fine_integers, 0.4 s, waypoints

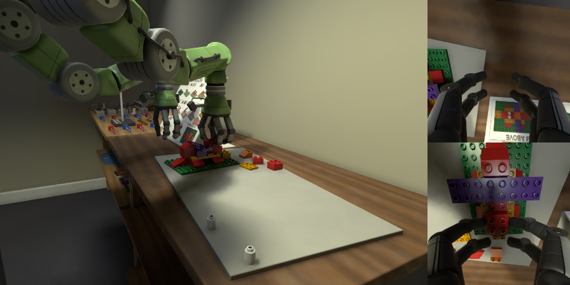R 501 187 814, 1 0 -100, -15 99 0, 34, tips 18 -26 131, 18 24 132, -18 21 130, -18 -21 130. L 387 356 824, 0 0 -100, -15 99 0, 42, tips 18 29 146, 18 -29 147, -18 -29 147, -18 29 147. Base. Camera 174 -596 1018, 37 90 -23, 93 -38 0
50144,18689,81371,-2315,31276,-5,3445,1844,-2648,13142,1842,2397,13189,-1842,2123,13038,-1842,-2138,13025,38728,35636,82434,2381,-31291,16,4176,1819,2883,14648,1842,-2893,14671,-1842,-2912,14651,-1842,2912,14659,0,0,0

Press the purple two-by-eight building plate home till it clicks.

50154,18686,81564,-2314,31276,-9,4911,1844,-3307,13141,1842,3235,13085,-1842,3158,13037,-1842,-3172,13024,38726,35641,82435,2380,-31289,22,4228,1816,2942,14629,1842,-2862,14611,-1842,-2899,14651,-1842,2906,14656,3,-2,-3
